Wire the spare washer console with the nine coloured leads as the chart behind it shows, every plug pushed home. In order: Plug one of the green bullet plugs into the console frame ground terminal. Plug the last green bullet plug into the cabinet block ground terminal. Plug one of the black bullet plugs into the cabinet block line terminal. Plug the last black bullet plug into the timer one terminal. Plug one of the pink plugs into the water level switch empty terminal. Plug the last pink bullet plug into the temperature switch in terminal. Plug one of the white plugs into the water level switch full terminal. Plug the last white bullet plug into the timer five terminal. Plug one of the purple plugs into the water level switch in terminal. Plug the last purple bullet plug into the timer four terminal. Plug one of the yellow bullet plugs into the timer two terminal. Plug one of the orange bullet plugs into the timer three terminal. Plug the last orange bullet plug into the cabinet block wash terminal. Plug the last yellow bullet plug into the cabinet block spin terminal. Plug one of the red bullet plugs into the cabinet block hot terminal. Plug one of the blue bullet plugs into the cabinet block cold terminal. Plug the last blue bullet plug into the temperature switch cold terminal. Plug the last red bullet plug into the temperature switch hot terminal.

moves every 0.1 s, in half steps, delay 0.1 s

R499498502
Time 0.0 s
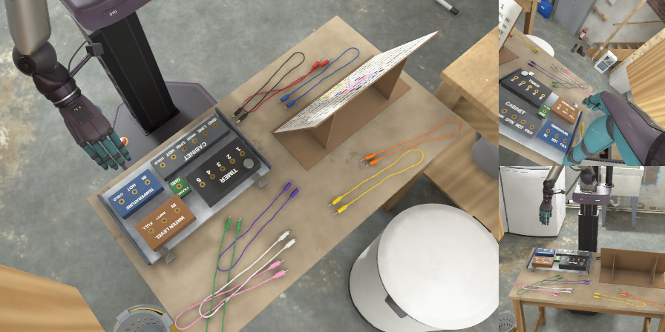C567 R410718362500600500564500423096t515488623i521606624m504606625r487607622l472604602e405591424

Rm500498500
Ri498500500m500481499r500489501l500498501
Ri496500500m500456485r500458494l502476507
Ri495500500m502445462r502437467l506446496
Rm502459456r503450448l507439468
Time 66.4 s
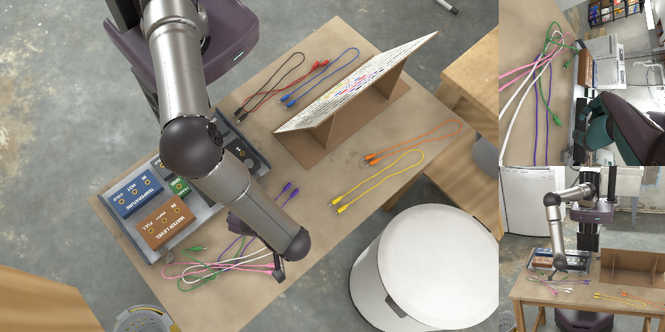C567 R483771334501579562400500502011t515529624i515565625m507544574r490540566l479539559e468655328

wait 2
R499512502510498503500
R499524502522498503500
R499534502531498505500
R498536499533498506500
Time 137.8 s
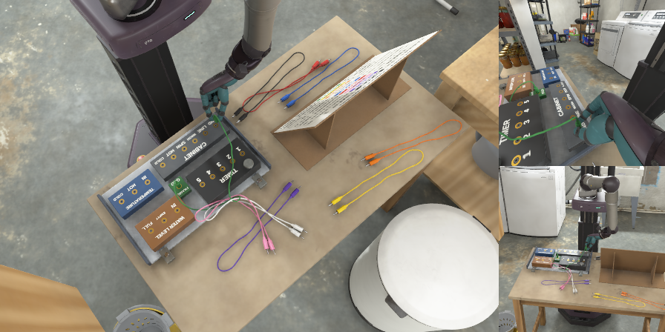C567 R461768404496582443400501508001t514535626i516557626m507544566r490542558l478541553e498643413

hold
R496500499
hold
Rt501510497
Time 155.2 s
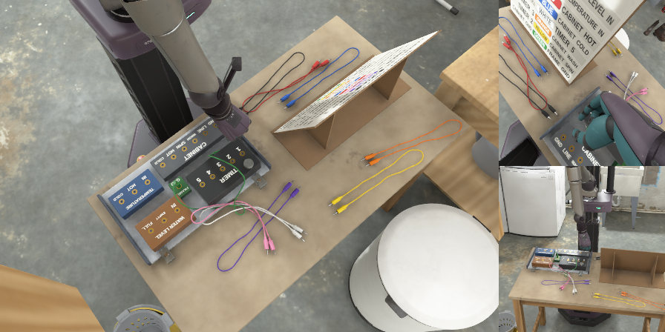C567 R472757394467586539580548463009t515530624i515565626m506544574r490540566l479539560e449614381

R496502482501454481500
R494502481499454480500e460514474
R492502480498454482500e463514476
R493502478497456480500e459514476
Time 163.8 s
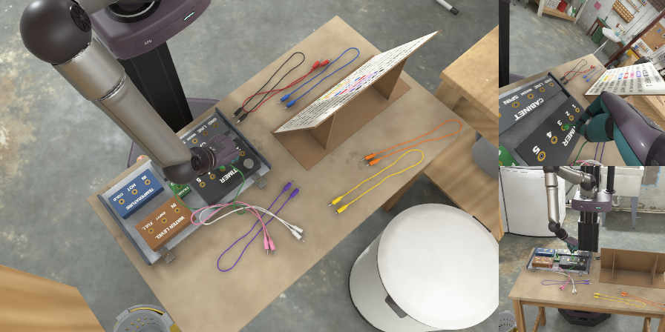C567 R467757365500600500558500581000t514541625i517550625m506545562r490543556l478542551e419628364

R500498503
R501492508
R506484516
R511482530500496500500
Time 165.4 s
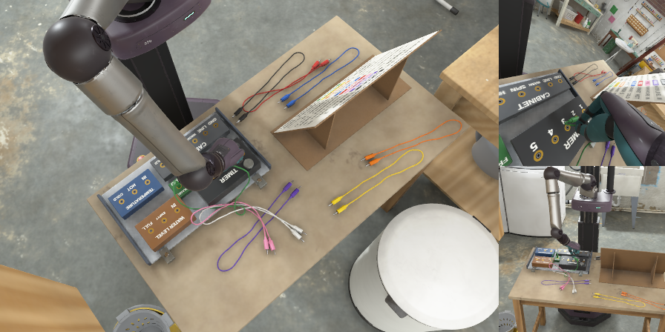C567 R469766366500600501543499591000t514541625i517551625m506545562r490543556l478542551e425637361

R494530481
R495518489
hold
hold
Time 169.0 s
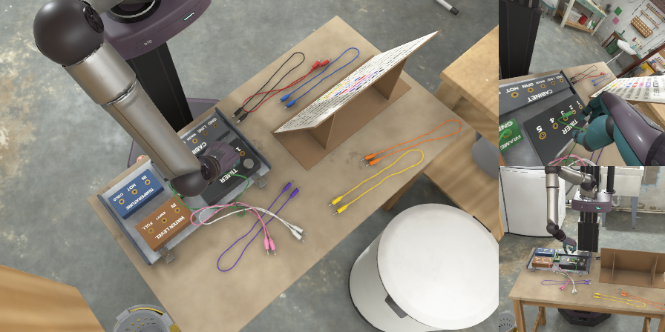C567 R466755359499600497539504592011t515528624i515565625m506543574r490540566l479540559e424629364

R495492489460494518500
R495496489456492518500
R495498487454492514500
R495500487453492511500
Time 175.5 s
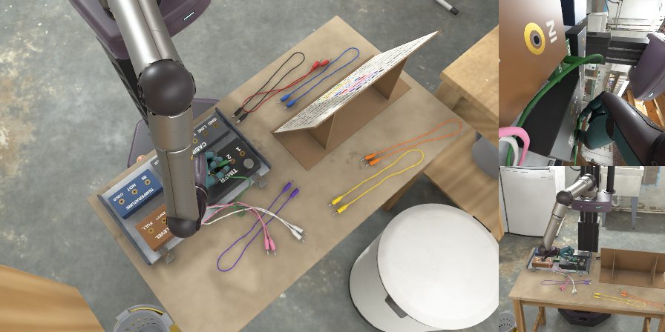C567 R466774369567556548445494583006t512533624i515564626m506543574r490540566l479540559e453665361

Rt503505500i501491499
Rt503505500i502491499
Rt503505500i502490499
Rt502503500i501493499
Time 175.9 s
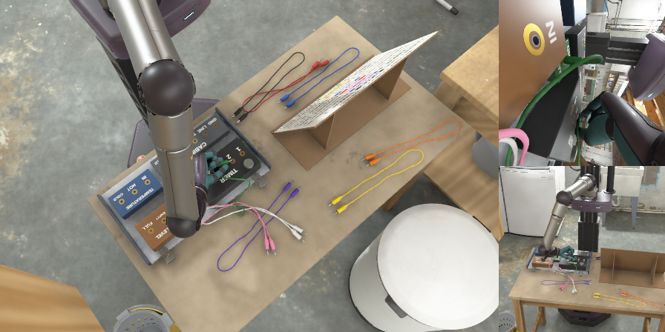C567 R466773369567556549445493583001t513537625i515562627m506543575r490540566l479540559e453666361

Rt503507498i502487497m500500499r500500499
Rt503512496i503482495m500500497r500500497l500500498
hold
Rm500500497r500500497l501500497
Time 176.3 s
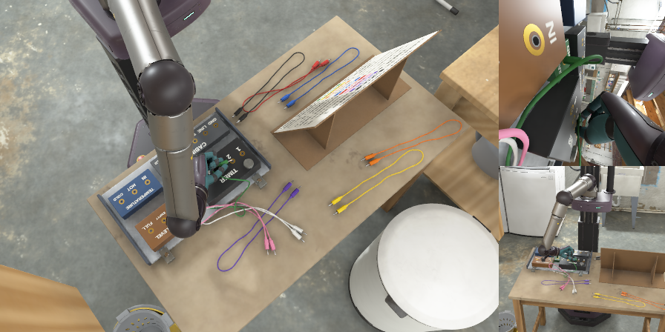C567 R466773369567556549445493583000t513539625i515561628m506543573r490540565l479540559e453666361

Rm500500497r500500497
Rm500500497r500500497l501501498
Rm500500497r500500497l500500498
hold
Rm500500497r500501497l500500498
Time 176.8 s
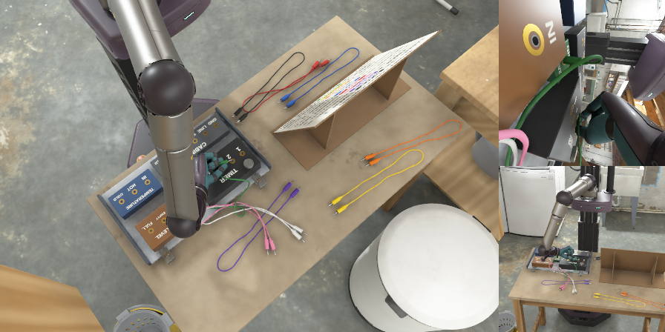C567 R466773369567556549445493583000t513539624i515561628m506543568r490540560l479540554e453666361

R502498501t503514495i503479493m500500497l500501498
R499476502i504479493m500500497l500501498
R499450502t503515495m500500497r499501498l500501498
R498422503t503514496i503482494m500501498
R500412503496502499500t503510497i501487496r500501499l500501499
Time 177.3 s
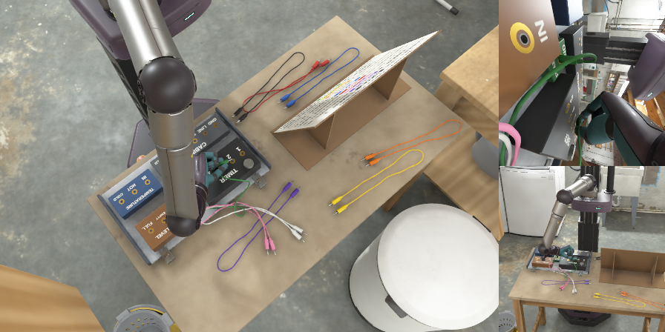C567 R466771369567557548445494584000t513538625i517559627m506544564r490541557l478541552e454662362

R507414505491506496500t503509497i501488496m500501500r500501500
R510430507482512494500t503511497i502487496m500500501r500501501l500500501
R513454509473518490500t503513496i502486495e485408521
R512474511465522490500t502512497i501488496r500501500
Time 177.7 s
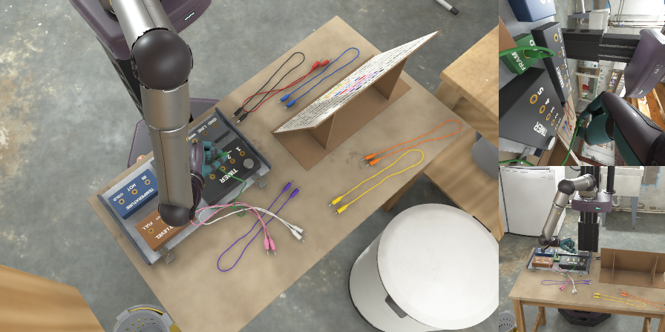C567 R467757369569558543448499585000t513536625i516558627m506545564r490542557l478542551e454646365

R515486510461524489500t502511497i501489497
R513492509460526494500t502512497i502488497r500500501
R515494510461528497500t502514496i502487496r499500500
R515496510460528498500t502515495i502485495r500500499l501500499
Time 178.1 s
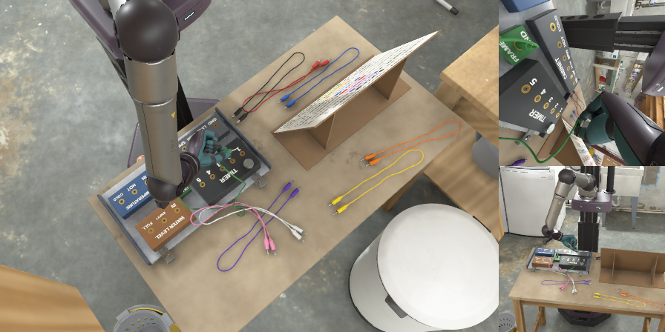C567 R470754369577561520461521590000t514536625i516558627m507544564r490543557l478542552e451633369

R514496512460528501500t502517494i502484494m500501499
R511496513461528507500t503518494i503483494
R511496513460530511500
R508496513462528515500m500500499
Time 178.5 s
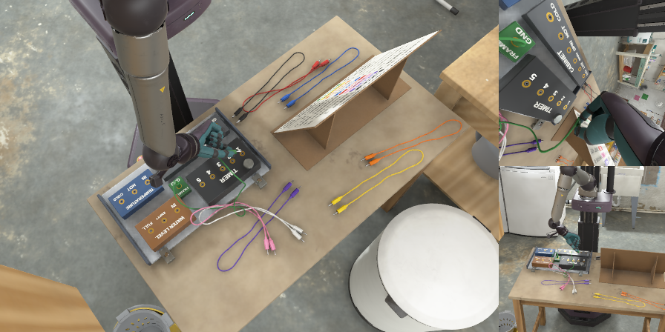C567 R473753370578562492475542588000t513536625i516557627m506545564r490543556l479542551e449623374

R504496515463528518500
R500496517465526522500
R499496519466524527500
R495496521468522531500
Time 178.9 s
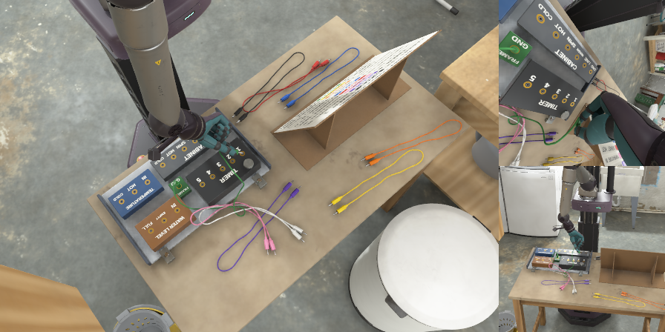C567 R474753371569564466485558580000t514536625i516557627m507545563r490543556l479541551e449614380

R493496524471520534500
R489496529475518539500
R488496531478516541500t502516495i502485495
R487496532479512544500t502515495i502486495
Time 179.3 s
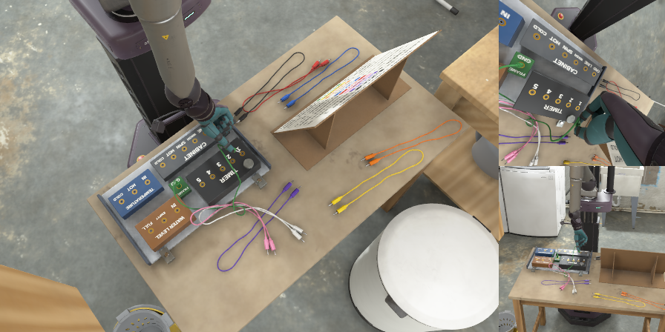C567 R473753374551568447481568571000t514536625i516557627m507545563r490543556l479541551e456610388

R487494532480508545500t502516495i503484494
R487494532484504547500t502517495i503483494
R486494534488502548500t502518494
R485496536493498549500
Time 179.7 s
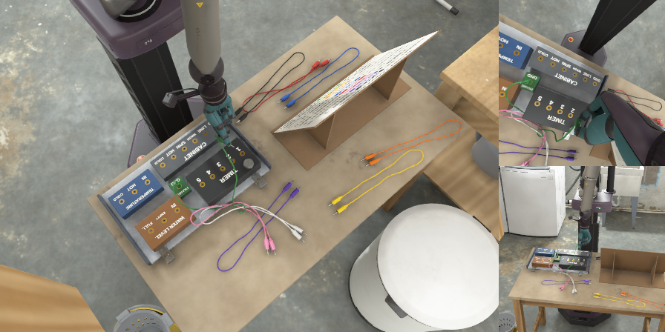C567 R470752379530572438466569564000t513536625i516557627m507545563r490543556l479541551e472609406

R483496537495494548500t502514496i502487496
R483496537498492548500t502511497i501490497m500500501
R485498538501488547500m500499502r500500501l500500501
R487498540504486547500i502489496
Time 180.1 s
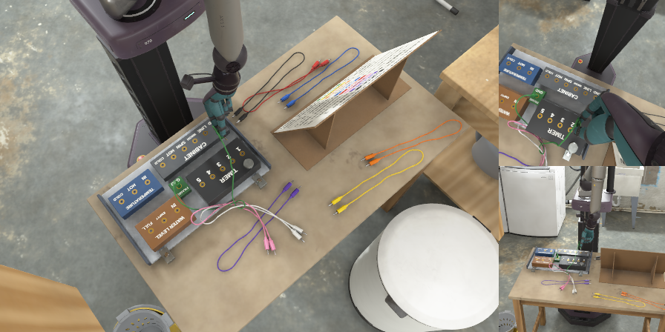C567 R467752385510576435446559560000t513536625i516558627m507545563r490543556l479541551e477610411

R488498538505484545500t502511497m500499502r500500502
R488496538508482545500i502489497l500499501
R488496538509480543500i501490497
R489496536512478543500
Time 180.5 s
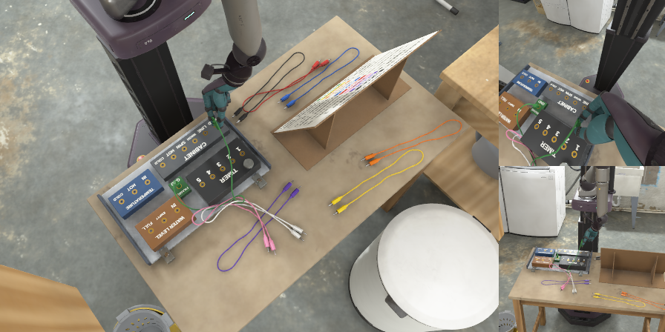C567 R464752391496578438428541556000t513536625i516558627m507544565r490542558l478541552e481614411

R489498536513476541500
R492500536514474539500
R493502534515472538500
R494512530515474535500
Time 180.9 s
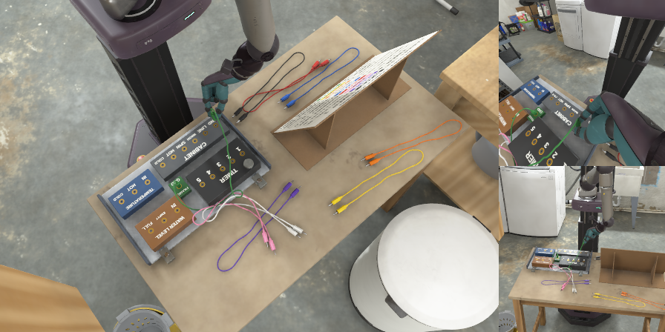C567 R462751398485580442413517547000t513536625i516557627m507544566r490542558l478541553e486620412

R495528528514476529500
R495550521509482521500e545572512
R495570514506490512500e545582512
R495574507e539580508
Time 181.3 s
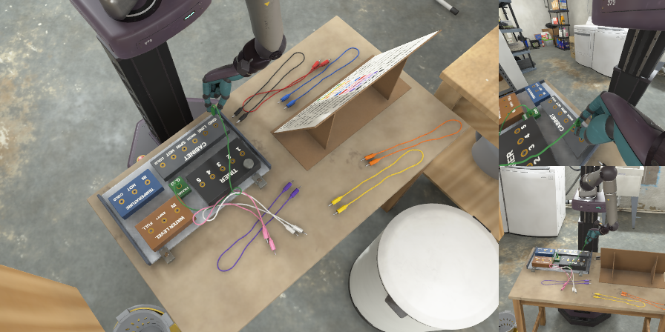C567 R462755402478581446406498534000t513536625i516557627m507544566r490542558l478541553e493630413

R496566502e528568502
R497548500t502512497i502489497e517548500
Rt502511497i502490497e508526499
hold
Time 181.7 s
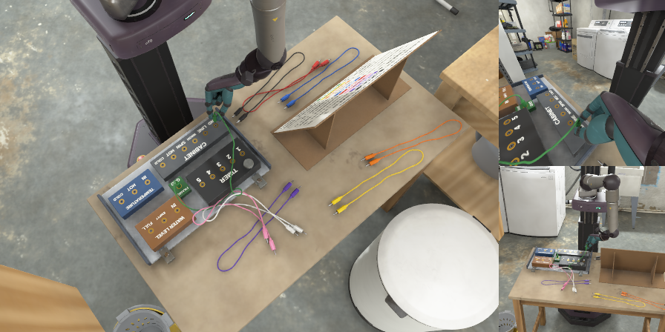C567 R461767403477581446406495533000t513536625i516558627m507544566r490542558l478541553e498642414

R497502500
hold
hold
hold
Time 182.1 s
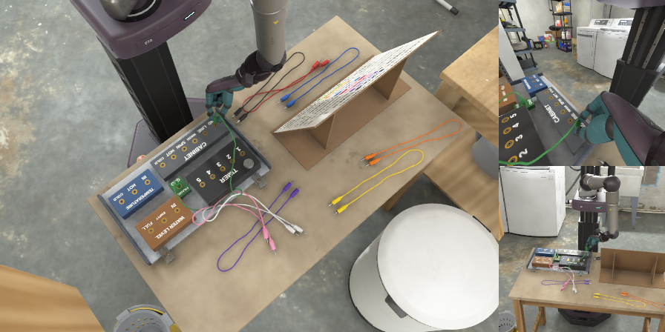C567 R461768403477581446406495533000t513536626i516558627m507544566r490542558l478541553e499643414

hold
hold
R496498499
hold
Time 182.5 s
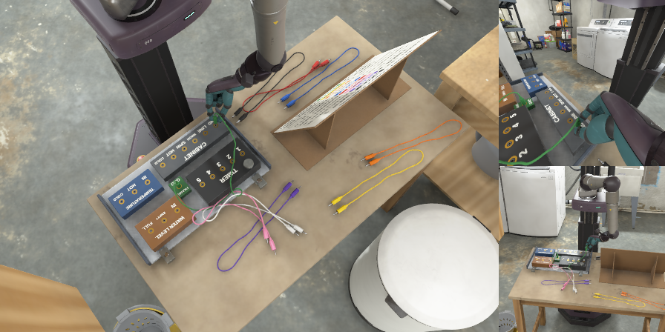C567 R462768403477581446406495533000t513536626i516558627m507544566r490542558l478541553e499643414

hold
hold
hold
hold
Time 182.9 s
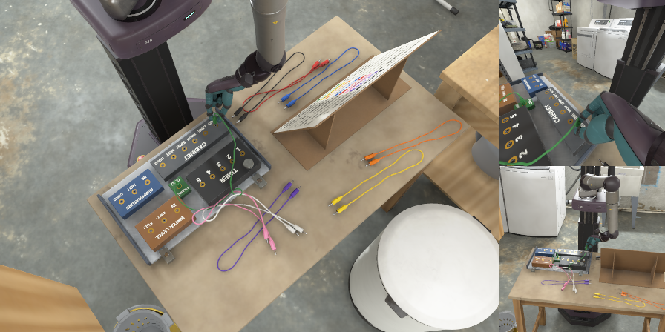C567 R461768403477581446406495533000t513536626i516558627m507544566r490542558l478541553e498643414

hold
hold
hold
hold
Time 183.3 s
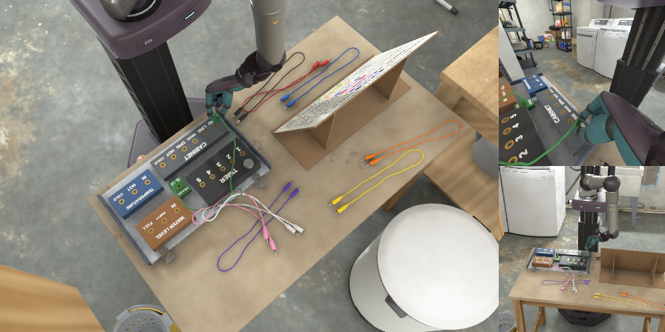C567 R461768403477581446406495533000t513536626i516558627m507544566r490542558l478541553e498643414

hold
hold
hold
hold
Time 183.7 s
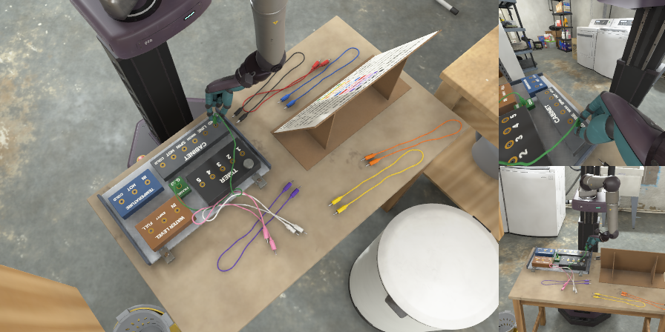C567 R461768403477581446406495533000t513536626i516558627m507544566r490542558l478541553e498643414

hold
hold
Rt503511497
hold
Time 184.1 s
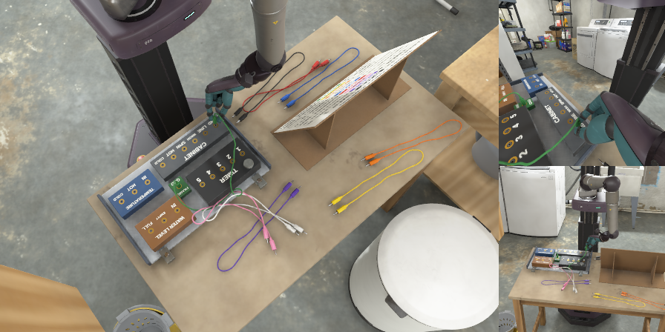C567 R461768403477581446406495533000t513536626i516558627m507544566r490542558l478541553e498643414

hold
hold
hold
hold
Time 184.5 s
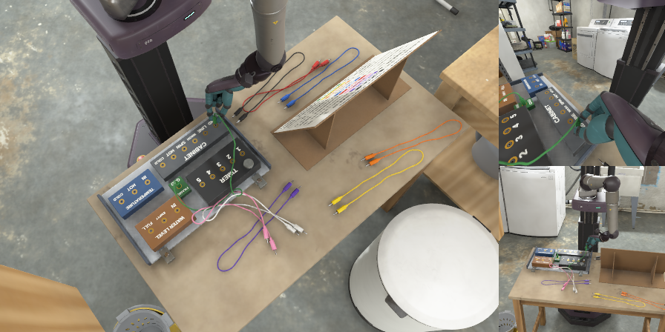C567 R461768403477581446406495533000t514536626i516558627m507544566r490542558l478541553e498643414

R496504502499500492500
R493508503498500486500
R492510504498500479500
R493510503498502479500
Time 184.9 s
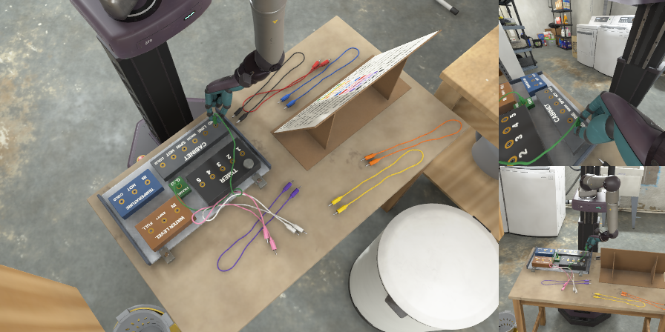C567 R461769403480582446406498533000t514536626i516558627m507544566r490542558l478541553e499642414

R493510503499502484500
R496508502499500492500
R497506500
R497504500
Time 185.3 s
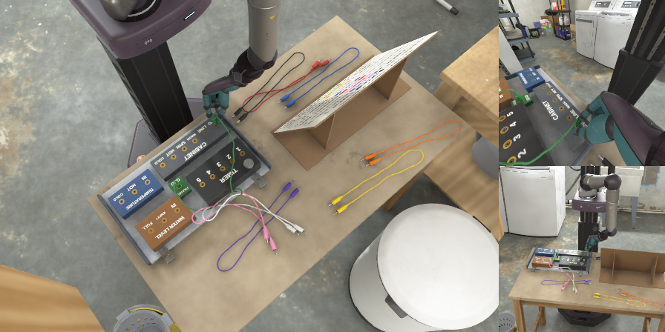C567 R461771404487582445406508534000t514536626i516558627m507544566r490542558l478541553e499641416

hold
R497502500
Rt501512496
Rt501514495i501488496
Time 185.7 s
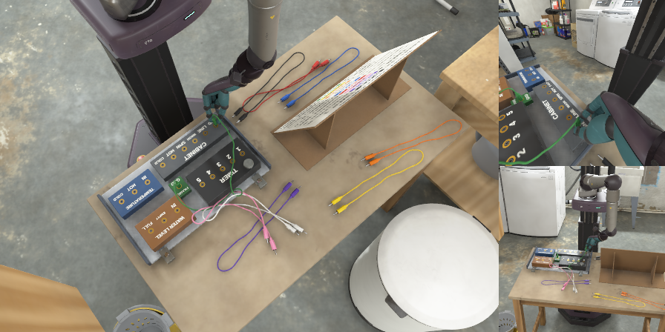C567 R461771404488582445406508533000t514536626i516557627m507544566r490542558l478541553e499641416

Rt501515495i501487495m500501499r499500499l501501499
Rt501516495i502485495m500501498r499500498
Rt502517495i503484495
Rt502518494i503483494m500500498r500501498l500500499
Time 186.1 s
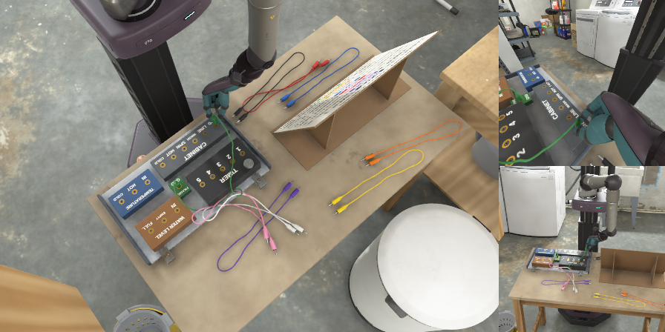C567 R461771404488582445406508533000t514537625i516558627m507545565r490542558l479541552e499641417

R498498499
R498494499
R500492500
R500494503t502514496i502487496
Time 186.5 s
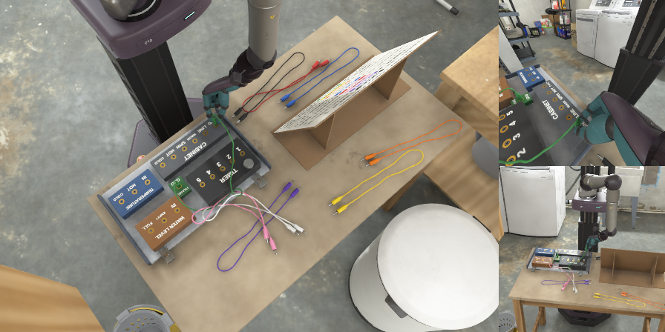C567 R461771404488582445406508533000t514537625i516558627m507545563r490543556l478541551e499641416

R502498504t501510497i501490497m500500501
R500504503m500500502r500499501l501500501
R499506502r500499502l501500502
R497506500t502511497i502489497
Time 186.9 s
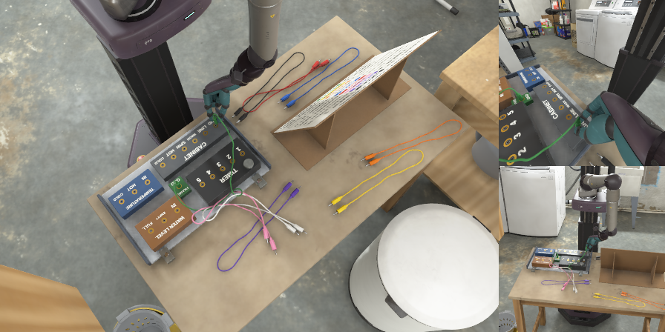C567 R461771404488582445406508533000t513536625i516558627m507545564r490543556l478541551e499641416

R497504500
Rm500499501
Rt501513496i502487496
Rt501514495i502486495m500500499r500500499l500500499
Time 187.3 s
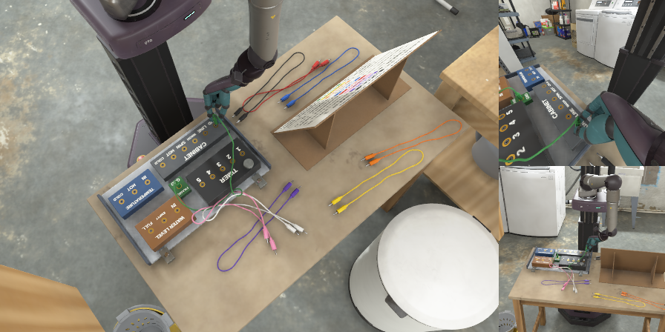C567 R461771404488582445406508533000t514536625i516558627m507545565r490542558l479541553e499641417

Rt501516495i502485495r500501498
Rt501517494i502484494m500501498
Rt501518494i503483494l500501499
hold
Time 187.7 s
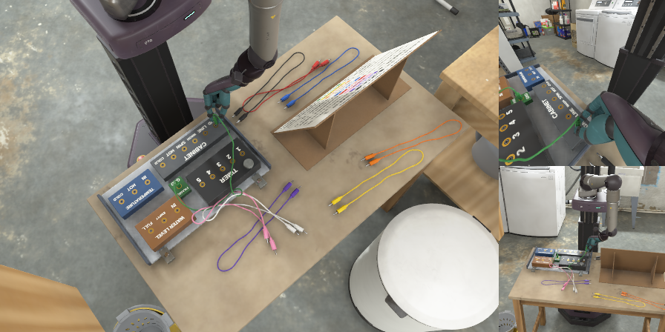C567 R461771404488582445406508533000t514536625i516557627m507545564r490543557l478541552e499641417

Rm500500499
R498496499
R496492499
R491492499
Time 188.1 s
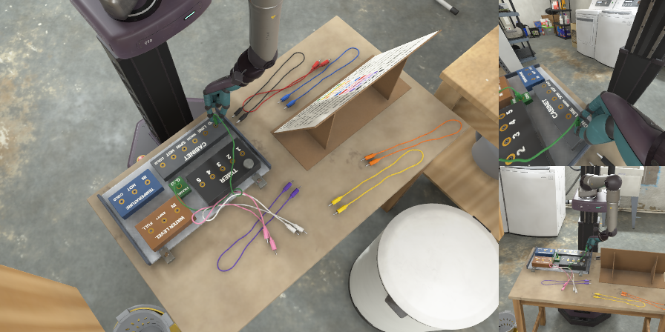C567 R461771404488582445406508533000t513537625i518557627m507545563r490543556l478542551e499641417

R487494498t503514496i500487496r500500499
R488500496t504510497i500490497m500500501r500499500
R492504497m500499502r500499501l501499501
R494506498r500499502
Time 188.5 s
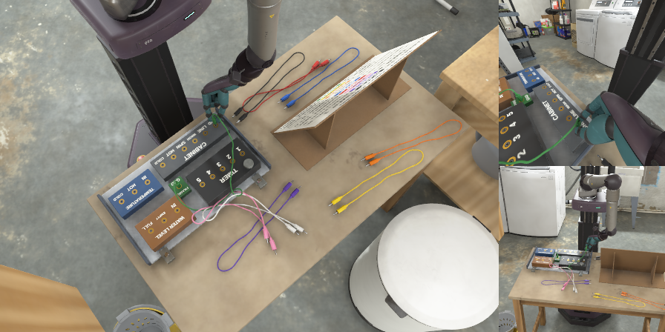C567 R460770404488582445406508533000t512537625i516558627m507545563r490543556l478542551e499640416

R497506500m500500502l501499502
hold
hold
Rt502512497i501488496
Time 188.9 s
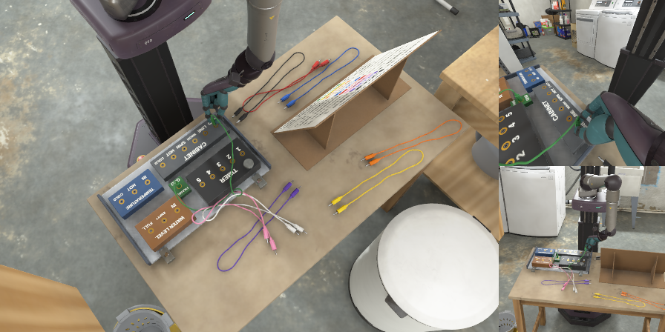C567 R460771404488582445406508533000t514536625i516558627m507545565r490542558l479541553e499641416

Rt502513496i502487495m500500499l500500499
Rt502515495i502486495m500500498r500501499
Rt502517495i502485495r500501498l500501499
Rt502517494i502483494l500501499
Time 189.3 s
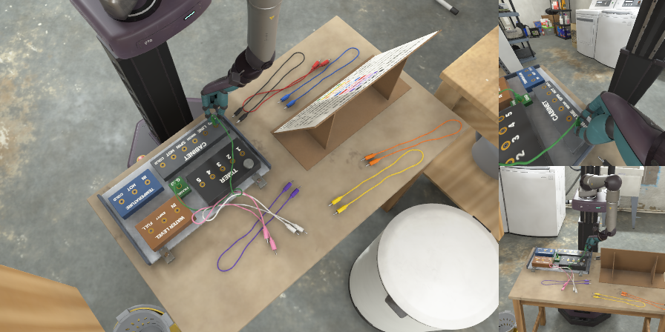C567 R460771404488582445406508533000t514536625i517557627m507545565r490542558l478541552e499642416

Rt502518494m500500499
Rt502517494i503482494
R498498499
R497494500
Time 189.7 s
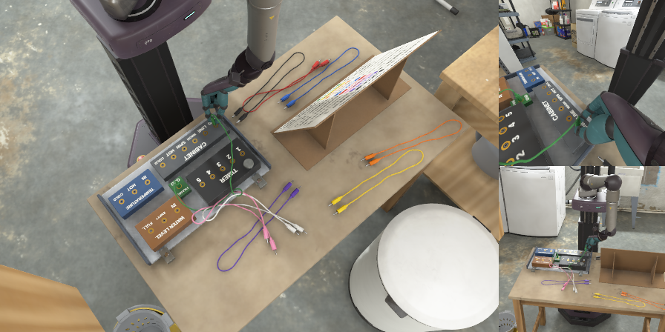C567 R460771404488582445406508533000t514537625i516558627m507545563r490543556l478542551e499641416

R498492499
R502494497t502513496i502486495
R505498496t502510498i501489497
R504502498m500500501r500500501l501499501
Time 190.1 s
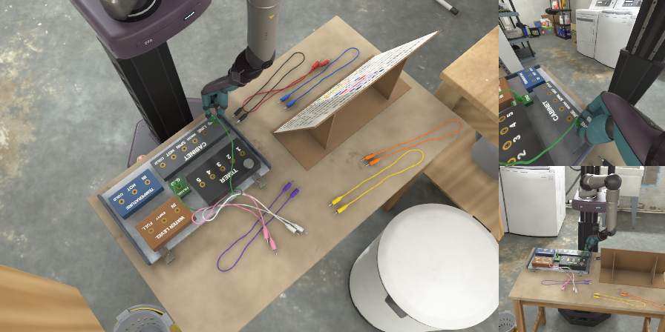C567 R460770403488582445406508533000t513537625i516558627m507545563r490543556l478542551e499641416

R500506500t502511497m500500502
R497506500r500499502
hold
R498504499i502488496m500499501l500500501
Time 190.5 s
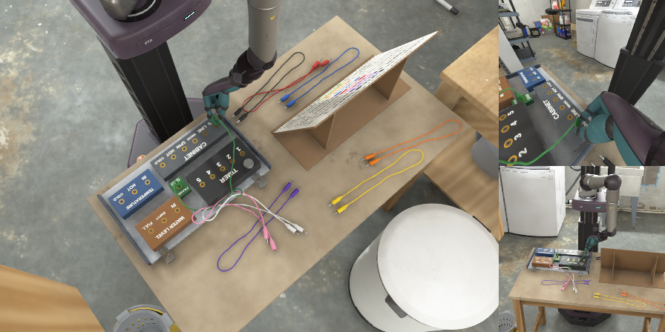C567 R461771403488582445406508533000t513536626i516558627m507545565r490542558l479541552e499641416

Rt501513496i502487496
Rt501514495i502486495m500500499r500501499l500501499
Rt502516495i503485495m500501498r500501498
Rt502517494i503484494
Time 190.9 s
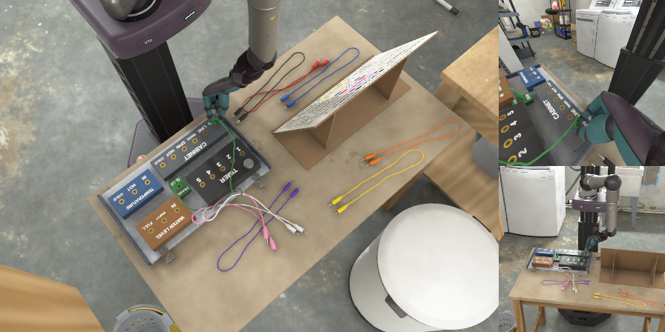C567 R461771403488582445406508533000t514536625i516557627m507544565r490542558l478541553e499641416

Rt502518494i503483494l500500499
Rm500500499r499500499
R497500500
R497496500
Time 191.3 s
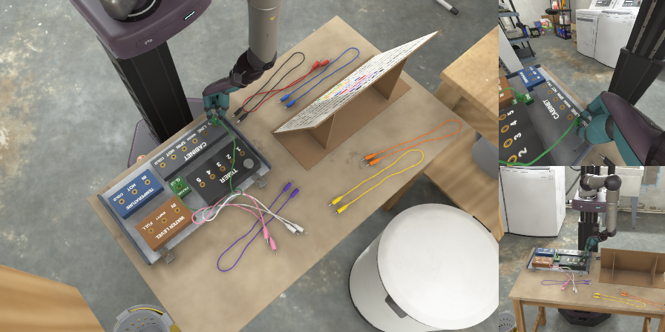C567 R461771403488582445406508533000t514537625i517557627m507545563r490543556l478542551e499642416

R497492500
R497492505t501516495i502485495
R496494509t501512496i501489496
R495500511t502510497i501490497m500500501r500500501l501500501
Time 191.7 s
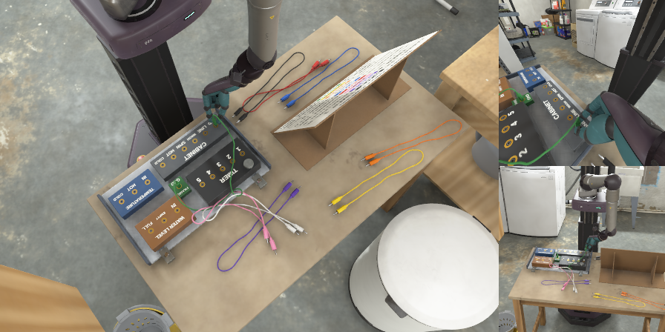C567 R461770403488582445406508533000t513537625i516558627m507545563r489543556l478542551e499641416

R495506507m500500502
Rr500500502l501499502
R497506500m500499502
hold
